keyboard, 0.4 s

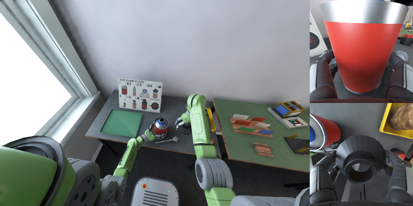R 217 652 357, 0 100 0, 100 0 7, 107, tips 20 -63 148, 18 60 147, -18 61 147, -18 -63 147. L 50 798 413, 80 12 59, 59 0 -81, 103, tips 18 60 148, 18 -59 147, -18 -58 147, -18 60 147. Base. Camera 855, 0 75 66, 100 0 0

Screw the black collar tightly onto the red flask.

R> a86 r22 w30 q21 x15 L> x15
